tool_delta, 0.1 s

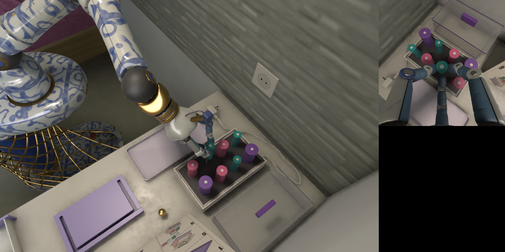R 41 599 300, 60 78 -18, -63 32 -71, 20, tips 0 -19 146, 17 10 147, -13 8 145. Base. Camera 749, 0 85 52, 100 0 0

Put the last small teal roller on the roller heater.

R488507517500500500495t500503499i496497498m501499499 B500500500
